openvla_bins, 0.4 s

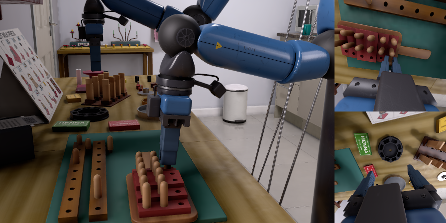R -218 -143 1110, 0 97 26, -18 -25 95, 94. L 1 84 686, -9 97 24, -16 -26 95, 11. Base. Camera 316, 0 -97 -26

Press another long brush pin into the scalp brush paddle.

128 128 128 128 128 128 255 127 118 125 128 128 128 0 128 128 128
